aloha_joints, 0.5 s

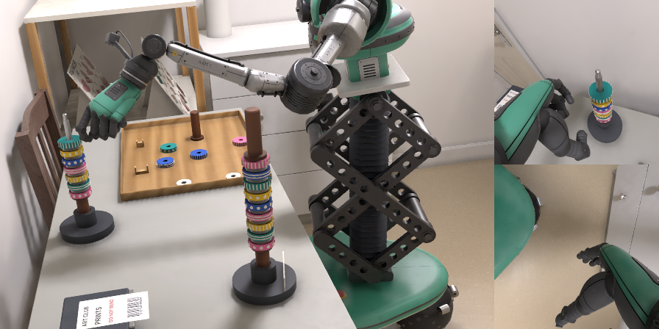R joints 37 68 -121 99 -158 35 -73, 7 -357 518, -69 16 -70, 60 -42 -68, 96, tips 15 -12 123, 21 106 124, 4 106 125, -13 107 122, -28 104 102. L joints 47 56 -12 78 38 -75 56, 613 539 987, 30 -21 -93, -59 -81 -1, 32, tips 15 -14 109, 16 -79 109, 6 -44 74, -10 -40 66, -21 -39 59. Torso joints 239. Base. Camera 242 1763 1460, 5 -91 -41, -100 -2 -7
[0.828, 0.982, -0.210, 1.367, 0.672, -1.307, 0.985, 0.34, 0.015, -0.014, 0.109, 0.016, -0.079, 0.109, 0.006, -0.044, 0.074, -0.010, -0.040, 0.066, -0.021, -0.039, 0.059, 0.641, 1.186, -2.116, 1.723, -2.757, 0.607, -1.269, 1.00, 0.015, -0.012, 0.123, 0.021, 0.106, 0.124, 0.004, 0.106, 0.125, -0.013, 0.107, 0.122, -0.028, 0.104, 0.102, 0.239, 0.000, 0.000, 0.000]

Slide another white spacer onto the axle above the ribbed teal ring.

[0.592, 1.092, -0.033, 1.436, 1.052, -1.200, 0.560, 0.27, 0.015, -0.018, 0.109, 0.016, -0.075, 0.109, 0.006, -0.044, 0.071, -0.010, -0.040, 0.062, -0.020, -0.039, 0.056, 0.641, 1.186, -2.116, 1.723, -2.757, 0.607, -1.269, 1.00, 0.015, -0.012, 0.123, 0.021, 0.106, 0.124, 0.004, 0.106, 0.125, -0.013, 0.107, 0.122, -0.028, 0.104, 0.102, 0.239, 0.000, 0.000, 0.000]
